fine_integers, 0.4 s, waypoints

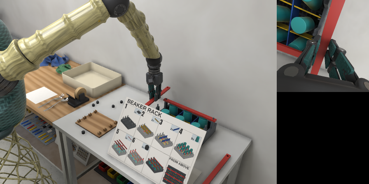R 821 -273 150, 3 -8 -100, -33 94 -9, 22. Camera -37 -1252 926, 52 69 -50, 81 -59 2
82054,-27303,14992,-5193,30818,-1338,2156

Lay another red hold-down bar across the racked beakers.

82725,-31429,21932,-10326,29538,-1070,0
